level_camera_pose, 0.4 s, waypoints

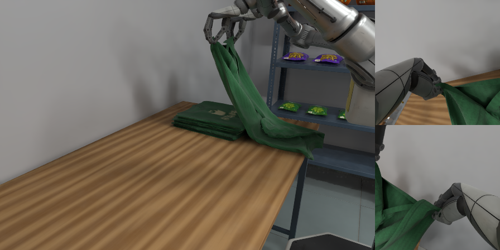R 204 111 1360, -22 97 13, -82 -26 50, 0, tips 17 44 135, 25 61 136, 7 60 136, -11 53 131. L 101 96 1182, -26 96 3, 96 26 -11, 0, tips 18 -45 134, 24 -57 135, 7 -57 135, -11 -52 132. Base. Camera 475, 0 36 93, 100 0 0
R551528590478597513418474550000t500500500i500500500m500500500r500500500 L525524545474596503596526489000t500500500i500500500m500500500r500500500 B500500500

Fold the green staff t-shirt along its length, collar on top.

R553528588478597513418474551000t501510497i499494497m500495498 L527524544474597503596526489000t501492497i499504498m499502499 B510500500
